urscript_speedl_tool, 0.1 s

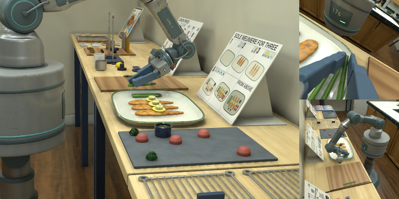R -57 367 1727, -81 52 -26, -40 -16 90, 10. Base. Camera 430, 1 25 97, 100 -3 0

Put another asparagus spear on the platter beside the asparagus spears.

speedl(in_tool([-0.071, -0.142, 0.014, -0.50, -0.09, 0.39]), a=5)
rq_move(236)
set_base([0.000, 0.000, 0.00])
